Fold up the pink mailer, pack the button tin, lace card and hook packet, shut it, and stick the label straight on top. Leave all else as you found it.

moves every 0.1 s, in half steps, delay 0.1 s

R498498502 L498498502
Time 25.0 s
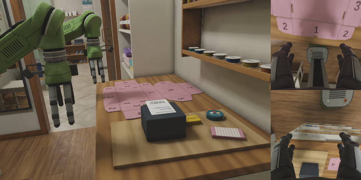C519 R444558387500600500473500596126t518426647i518574647m482574647r482426647e372523392 L450558483500600500527500404126t518574647i518426647m482426647r482574647e375510486

B500505497
B501518489
B501533479
R495496509 L495500509 B502545471
B502549470
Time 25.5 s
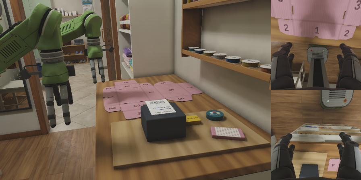C519 R439558391500600501478499597126t518426647i518574647m482574647r482426647e367522401 L450558487500600501522501403126t518574647i518426647m482426647r482574647e375510495

B502544473
B501531481
B501514491
hold
hold
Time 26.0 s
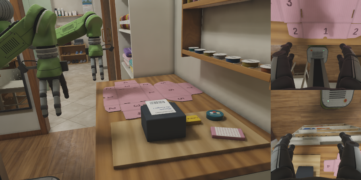C519 R433557401500600499483501599126t518426647i518574647m482574647r482426647e362523412 L450558495500600499517499401126t518574647i518426647m482426647r482574647e375510505

hold
L496498508
hold
hold
hold
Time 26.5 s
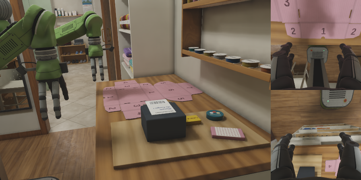C519 R433557399500600500483500599126t518426647i518574647m482574647r482426647e362523411 L450558493500600500517500401126t518574647i518426647m482426647r482574647e375510504

hold
hold
hold
R533502524502504492500t500505500i500495500m500495500r500505500 L519508515500468496500t500494500i500506500m500506500r500494500
R568504545505508484500t500511500i500489500m500489500r500511500e544526502 L540518532500434490500t500489500i500511500m500511500r500489500e516510503
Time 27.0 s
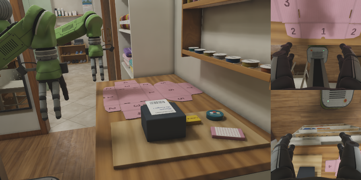C519 R435558400502600501484499599126t518427647i518573647m482573647r482427647e364524411 L451558494501600500524500403126t518573647i518427647m482427647r482573647e376511505

R587508556507512482500t500512500i500489500m500489500r500511500 L552524539501418488500t500488500i500512500m500512500r500488500
R587508556509512480500t500510499i500489499m500489499r500511499 L554522537501418488500t500491500i500511500m500511500r500489500
R587506554509512478500t500506500i500489500m500489500r500511500 L552518535499420486500t500494500i500511500m500511500r500489500
R585506554509510478500t500505500i500489500m500489500r500511500e544512510 L548518532497420486500t500495500i500511500m500511500r500489500
R583506556509512478500t500505500i500488500m500488500r500512500 L548516534495418484500t500495500i500511500m500511500r500489500
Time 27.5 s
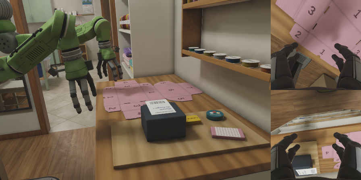C519 R457560412516599506493495600098t518442647i518556647m482556647r482444647e375531412 L465564502509600503578495438098t518558647i518444647m482444647r482556647e382514506

R583506556509512478500t500506500i500489500m500489500r500511500 L548512534493418484500t500493500i500511500m500511500r500489500
R585508556507512478500t500507500i500490500m500490500r500510500 L548514534491420484500t500492500i500510500m500510500r500490500
R587508556507510478500t500508500i500495500m500495500r500505500 L548512536489420481500t500492500i500504500m500504500r500496500
R587508556509510478500t500509500i500497500m500497500r500503500 L548512534487422481500t500492500i500504500m500504500r500496500
R585506554509512478500t500498500i500498500m500498500r500502500 L546508534485422481500t500502500i500502500m500502500r500498500
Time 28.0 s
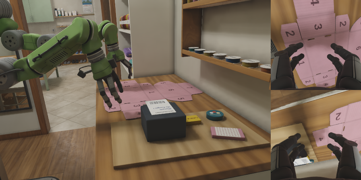C519 R482563428534593510502488599073t518454647i518542647m482542647r482458647e389533417 L479568512520598506597479513073t518546647i518457647m482457647r482543647e390518510

R585506554509512478500t500505500i500486499m500486499r500514499 L544506534483420481500t500496499i500514498m500514498r500486498
R583506554509512478500t500501500i500499500m500499500r500501500 L542506532481422481500t500500499i500501500m500501500r500499500
R585508556509512478500t500505500 L542504534479424481500t500495500
R585508554509512478500t500503500i500502500m500502500r500498500 L542502534477424481500t500496501
R585508556507510478500i500503500m500503500r500497500 L542500534475424479500t500496500
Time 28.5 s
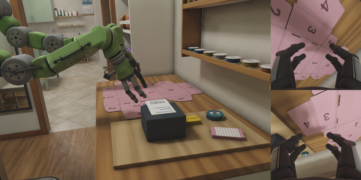C519 R505565442550585512510480597066t518457647i518539647m482539647r482461647e399530423 L492570521531595507561475575067t518543647i518460647m482460647r482540647e395518514

R585508554507510478500 L540500534473424479500t500498500
R581510554509510478500 L538498534471424479500
R574514548509510480500 L536496534469426480500
R549526530 L534494536469428478500
R523534515502504492500 L534494534467428478500
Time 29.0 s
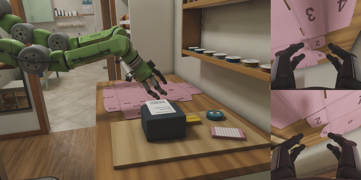C519 R525569455563577512514473595066t518459647i518540647m482540647r482460647e410523429 L503569530543590508496493600065t518541647i518460647m482460647r482540647e399516518

R506524504 L532496534465428478500
R498508500 L530498532465432478500
L523516523473450485500
L513528515485470489500
L504522506492486496500
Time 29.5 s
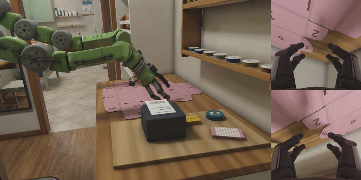C519 R526573455565575512515472595066t518459647i518540647m482540647r482459647e410523429 L511572537552585509450521584065t518541647i518460647m482460647r482540647e402514521

L498508502
hold
L496496500502500498500
hold
hold
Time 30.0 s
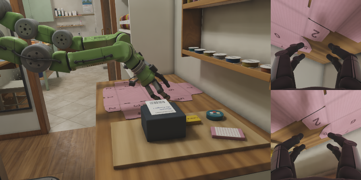C519 R526573455565575512515472595066t518459647i518540647m482540647r482459647e410523429 L512574538552585510448522583065t518541647i518460647m482460647r482540647e402514521

hold
hold
R496496500 L494498500
L492496500
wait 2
R496498500
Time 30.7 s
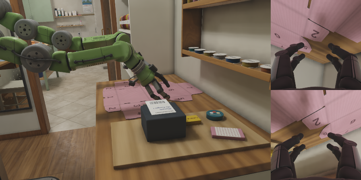C519 R526572455565575512515472595066t518459647i518540647m482540647r482459647e410523429 L511573538552585510448522583065t518541647i518460647m482460647r482540647e401515521

hold
R498506500500500504500 L494506500
R500522502497500514500 L492522500
R494530504497500518500 L488532495
R484522509497500514500 L485522489
R471512511 L477508483
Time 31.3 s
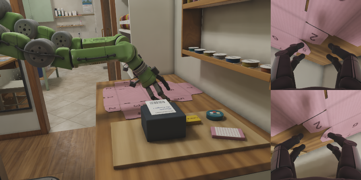C519 R526578456558581511517475595066t518459647i518541647m482541647r482459647e414518431 L510578537552585510448522583065t518541647i518460647m482460647r482540647e400517520

R467500510 L473498481500500500500
R464498504500500502500 L469498480500500502500
R464500498500500506500 L469498484500500504500
R460502492498500510500 L463500486498500508500
R453502486497500512500 L455502486497500512500
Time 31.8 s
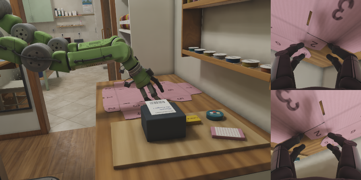C519 R518578457555583510518476595066t518458647i518541647m482541647r482459647e408524431 L503579533551586510448521583066t518542647i518460647m482460647r482540647e394525518

R443502483497500516500t500501500 L447502481497500514500
R435502481497500518500 L439502479497500514500
R431502479497500518500 L435502479497500514500
R431504479497500518500 L433502479497500516500
R435504481497500518500 L437502481497500516500
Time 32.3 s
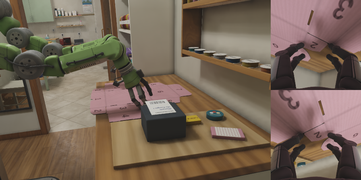C519 R502579452543590508521482596066t518459647i518541647m482541647r482459647e400530428 L489580528540591508446517582066t518542647i518460647m482460647r482540647e386531516

R439504481497500518500 L441502481495500514500t500498500
R445502483497500516500t501501499 L449502483497500512500
R453502486497500514500 L457502486497500512500
R467502488500500510500 L468502490
R482500495t500502500 L482500495
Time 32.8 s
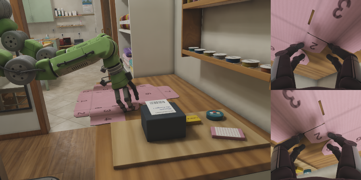C519 R489580448531595506522487597067t519458646i518541647m482541647r482459647e395533426 L476580524531595506444513582066t518542647i518460647m482460647r482540647e381535515

R494500498500502502500t500503500 L494500498500498502500t501498499
hold
Lt501497499
R500496502502494500500 L494488496500502502500
R502492500506484502500t500503501 L487464487500504504500
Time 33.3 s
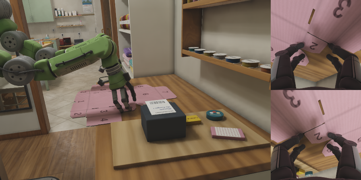C519 R487581448529596505523488597066t519458646i518541647m482541647r482459647e395533426 L474581524529596506444512582067t519542646i518460647m482460647r482540647e380535515

R506488498510476502500 L474454469500512506500t500496500
R506484498512472503500 L453472442499522514500
R504484500512472505500t500505500 L434492421501528520500
R506484500512472505500t500506499 L428502410499530522500t500490500
R508488496512472503500t500500499 L427504404499532522500t501484500
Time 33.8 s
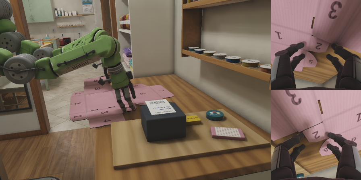C519 R488578449523595519501480598064t519461647i518541647m482541647r482459647e399530423 L463574513519598504457505590079t518555646i518460647m482460647r482540647e376534510

R508490496512472503500t500498500 L427508398497532524500t501475501
R506492494510476505500 L433514402497528522500t501470500
L444522419497524518500t501473499
R500496496502496500500 L459530446497516514500t501481498
R496498500 L475538473498508508500
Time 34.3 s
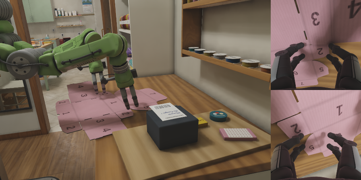C519 R490576448516594530484473595065t519459647i518541647m482541647r482459647e404526421 L448577493504600501480499598067t519542647i518460647m482460647r482540647e372534504

L489538487t500482497
L494536494t499483497
L496532494i500499500m500499500
hold
L496530494t498484497
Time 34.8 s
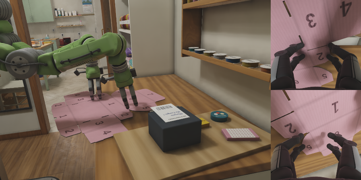C519 R489575449516594530484473595065t519459647i518541647m482541647r482459647e404526421 L444583490502600500484500599065t520541647i518460646m482460646r482541646e370537504

hold
Li500498502m500498501r500500501
hold
Lm500497502
R506502496 Lr500500502
R508504496 Li500497502
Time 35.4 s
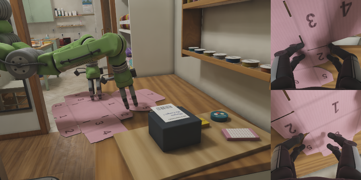C519 R489575449516594530484473595065t519459647i518541647m482541647r482459647e404526421 L445583490502600500484500599065t518541647i518460646m482460646r482541646e370537504

hold
hold
Li500496502m500496502
hold
Lt500483497
Lm500495501
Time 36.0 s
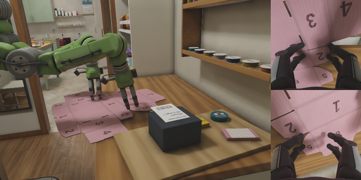C519 R490576448516594530484473595065t519459647i518541647m482541647r482459647e404526421 L445583491502600500484501599065t518541647i518460647m482460647r482541646e370537504

hold
Li500495501
Lt500484497
Lm500495501
Li500495501
Lm500494501
Lm500494500
Li500494501
Lr500502501
Lt500485497
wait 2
Lm500494501r500502502
hold
R489500479498498502500 L494524496t500486498r500503502
R469494448492492504500 L494510498i500494501
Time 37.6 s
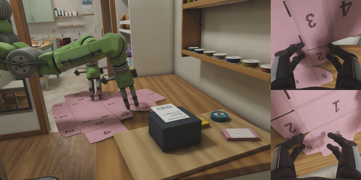C519 R489575447516594529483473595065t519459647i518541647m482541647r482459647e404526420 L445583491502600500484500599065t518540646i518459647m482459647r482540647e370537504

R452490426488488503500 L496496502
R442486417488484505500 L498484504r500505501
R438486417486484505500 L498470508i500501500
R438484417486486505500 L498458508t500491499i500504500m500503500r500500499
R440486419486486505500 L496452510t500494499i500505499m500505499r500498498
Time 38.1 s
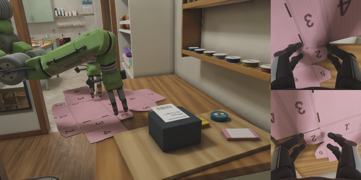C519 R476573426510597520473483595065t519459647i518541647m482541647r482459647e394529414 L445578492500600500484500599060t518532645i518456647m482454647r482543648e371534504

R440488419486484507500 L496446510t500499500
R453490438488488505500 L496458510t500509501r500499499
R475494469 L498478506t500511502
L498496504t500509501
Lt500505500
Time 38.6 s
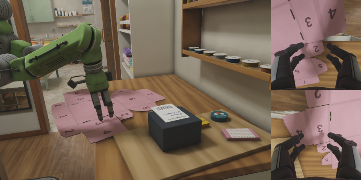C519 R467571414506599514466489593065t519459647i518541647m482541647r482459647e389529411 L444569494500600500483500599064t518539647i518459646m482459646r482541646e371530505

Lt500502500
Lt500501500
hold
R494498502
R492498502
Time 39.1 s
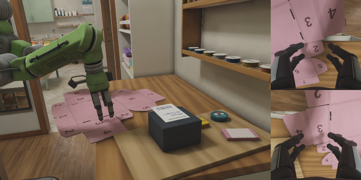C519 R467571414506599513466489593065t519459647i518541647m482541647r482459647e389529411 L444570494500600500483500599066t518541646i518459646m482459646r482541646e371530505

hold
hold
hold
R479502475496496502500e502502500 L458502500500492500500e464504504
R463504448492492502500 L418506498500486500500
R451504434492490502500 L394506495500484500500
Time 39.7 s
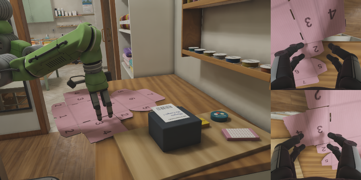C519 R464571411504599512464491593065t519459647i518541647m482541647r482459647e386530410 L439570494500600500480500598066t518541646i518459646m482459646r482541646e364531506

R449504433492490504500 L392506493500482500500
R451504436490490504500 L394508493500482500500
R455508438490490504500 L398510495500482502500
R457512438490490504500 L400510495498482502500
R459518440492492504500 L400510495500482502500
